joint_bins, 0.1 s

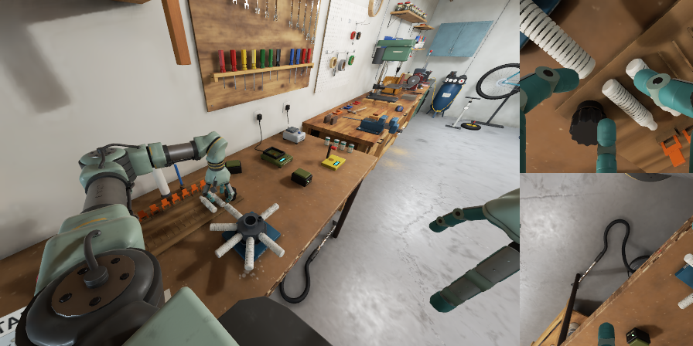R joints 110 31 -73 117 -110 133 133, 365 -115 374, 0 0 -100, 0 100 0, 142, tips 0 -82 147, 71 41 147, -71 41 147. L joints 76 78 -81 99 -129 106 147, 409 509 121, -3 3 -100, -94 34 4, 52, tips 0 34 146, 30 -17 147, -29 -17 147. Torso joints 448. Base. Head 38 36. Camera 94 56 629, 64 50 -59, 61 -79 0

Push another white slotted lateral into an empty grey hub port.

128 128 128 128 128 128 128 255 128 128 128 128 128 128 128 128 128 122 127 129 115 134 119 130 94 128 128 128 128 128 128 128 128 128 128 128 128 128 128 128
